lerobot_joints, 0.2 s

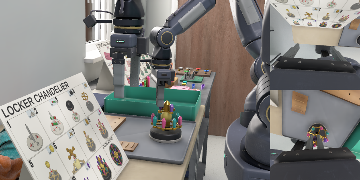R joints -5 26 11 112 -31 52 14, 409 -146 137, 0 1 -100, 38 -92 -1, 12. L joints -1 6 0 99 -21 76 7, 400 280 281, 0 0 -100, 0 -100 0, 110. Torso joints 513. Base. Camera 167 1071 461, 26 -94 -22, -96 -27 2
{"right_j1.pos": -4.6, "right_j2.pos": 26.4, "right_j3.pos": 11.1, "right_j4.pos": 111.8, "right_j5.pos": -31.0, "right_j6.pos": 51.9, "right_j7.pos": 13.7, "right_grip.pos": 11, "left_j1.pos": -1.3, "left_j2.pos": 6.4, "left_j3.pos": 0.2, "left_j4.pos": 99.0, "left_j5.pos": -20.7, "left_j6.pos": 76.0, "left_j7.pos": 6.8, "left_grip.pos": 100, "t1.pos": 513.3, "forward.pos": 0.0, "left.pos": 0.0, "turn_left.pos": 0.0}

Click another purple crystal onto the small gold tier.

{"right_j1.pos": -4.6, "right_j2.pos": 26.9, "right_j3.pos": 10.9, "right_j4.pos": 112.0, "right_j5.pos": -31.3, "right_j6.pos": 51.4, "right_j7.pos": 14.0, "right_grip.pos": 0, "left_j1.pos": -1.3, "left_j2.pos": 6.4, "left_j3.pos": 0.2, "left_j4.pos": 99.0, "left_j5.pos": -20.7, "left_j6.pos": 76.0, "left_j7.pos": 6.8, "left_grip.pos": 100, "t1.pos": 513.3, "forward.pos": -0.1, "left.pos": -0.1, "turn_left.pos": 0.0}
